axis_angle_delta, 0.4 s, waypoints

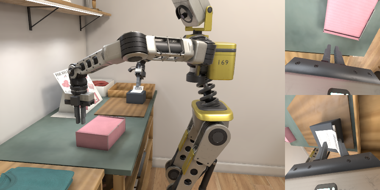R 360 -565 110, 7 49 -87, -13 -86 -49, 34. L 535 247 138, 0 0 -100, -98 20 0, 13. Base. Camera 220 1199 499, 6 -97 -25, -100 -6 1

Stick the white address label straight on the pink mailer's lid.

right position: -0.1 -0.8 1.1; rotation: 0.47 -0.49 -0.73 0.1; gripper: 0.0
left position: 0.0 0.0 0.0; rotation: -0.06 -0.99 -0.16 0.1
base: 0.0 0.0 0.0
